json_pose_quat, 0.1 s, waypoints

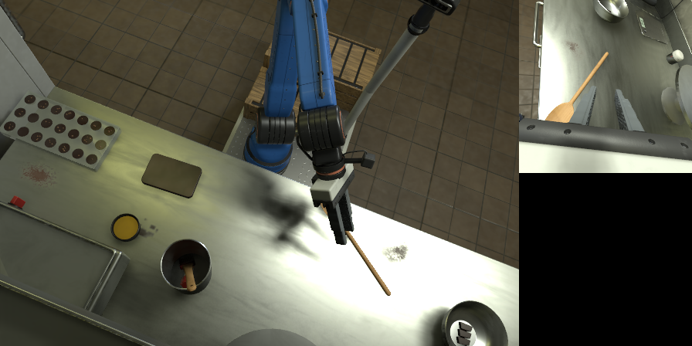R 699 208 92, 46 54 -70, 89 -25 38, 39. Camera 996 13 957, -38 -5 -92, -36 93 10
{"arm": {"position": [0.699, 0.208, 0.092], "rotation": [0.059, -0.694, -0.609, -0.380], "gripper": 0.039}}

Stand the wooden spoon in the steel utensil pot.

{"arm": {"position": [0.680, 0.251, 0.039], "rotation": [0.153, -0.813, -0.443, -0.346]}}
